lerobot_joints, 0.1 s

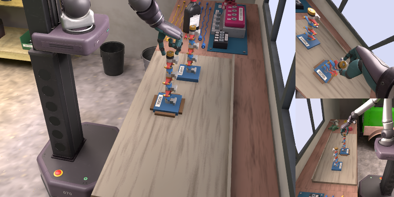R joints 51 18 25 114 41 29 -80, 482 -124 277, 0 0 -100, 94 33 -1, 20, tips 15 22 124, 15 72 125, 6 44 67, -10 42 59, -22 41 53. Torso joints 704. Base. Camera 662 -1207 864, -19 78 -59, 97 24 0
{"j1.pos": 50.8, "j2.pos": 18.4, "j3.pos": 25.4, "j4.pos": 114.3, "j5.pos": 40.6, "j6.pos": 29.2, "j7.pos": -80.4, "grip.pos": 21, "thumb_x.pos": 14.7, "thumb_y.pos": 22.3, "thumb_z.pos": 124.5, "index_x.pos": 15.5, "index_y.pos": 71.5, "index_z.pos": 125.5, "middle_x.pos": 6.3, "middle_y.pos": 43.6, "middle_z.pos": 66.8, "ring_x.pos": -10.3, "ring_y.pos": 41.5, "ring_z.pos": 59.1, "little_x.pos": -21.9, "little_y.pos": 40.8, "little_z.pos": 52.5, "t1.pos": 703.9, "forward.pos": 0.0, "left.pos": 0.0, "turn_left.pos": 0.0}

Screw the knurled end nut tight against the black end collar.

{"j1.pos": 54.7, "j2.pos": 26.8, "j3.pos": 28.9, "j4.pos": 103.6, "j5.pos": 32.1, "j6.pos": 49.1, "j7.pos": -99.6, "grip.pos": 22, "thumb_x.pos": 15.0, "thumb_y.pos": 21.4, "thumb_z.pos": 124.4, "index_x.pos": 15.7, "index_y.pos": 71.8, "index_z.pos": 125.4, "middle_x.pos": 6.3, "middle_y.pos": 43.6, "middle_z.pos": 72.8, "ring_x.pos": -10.3, "ring_y.pos": 40.5, "ring_z.pos": 64.1, "little_x.pos": -20.9, "little_y.pos": 38.8, "little_z.pos": 58.6, "t1.pos": 703.9, "forward.pos": 0.0, "left.pos": 0.1, "turn_left.pos": 0.0}
